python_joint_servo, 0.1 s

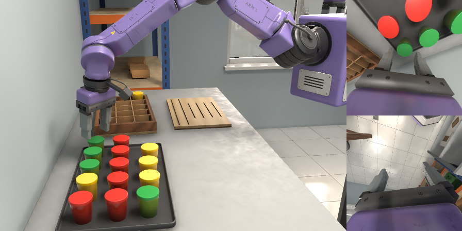R joints 169 -20 -41 109 50 -91 -19, 383 -398 301, 0 0 -100, 0 100 0, 94. L joints 148 42 -64 76 42 -60 -47, 280 758 85, 16 6 -99, -38 92 0, 56. Torso joints 675. Base. Camera -525 1014 425, 79 -50 -35, -53 -85 -1
right.servo_j([2.954, -0.343, -0.724, 1.908, 0.866, -1.596, -0.330])
right.gripper.move(0.094)
left.servo_j([2.591, 0.725, -1.119, 1.323, 0.739, -1.047, -0.818])
left.gripper.move(0.056)
torso.move(0.675)
base.move(0.000, 0.000, 0.000)

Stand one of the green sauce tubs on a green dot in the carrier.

left.servo_j([2.562, 0.764, -1.086, 1.323, 0.730, -0.982, -0.852])
